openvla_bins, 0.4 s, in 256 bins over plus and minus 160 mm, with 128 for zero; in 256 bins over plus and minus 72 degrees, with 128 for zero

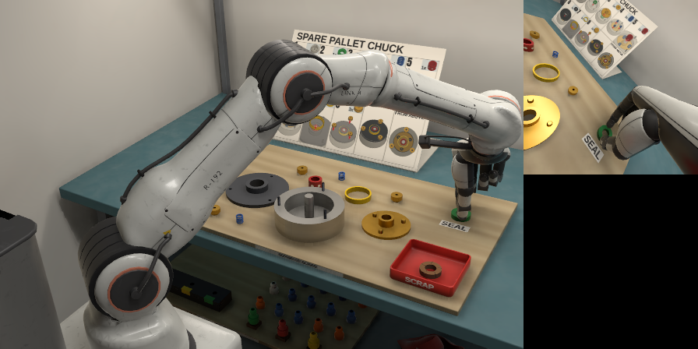R 419 64 1347, 5 87 49, 21 -49 85, 8, tips 21 46 177, 22 88 178, 9 62 106, -14 57 94, -31 56 85. Base. Camera 776, -6 -87 -49

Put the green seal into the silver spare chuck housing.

128 128 128 128 128 128 0 128 132 128 128 124 128 128 128 128 128 128 128 128 128 128 128 128 128
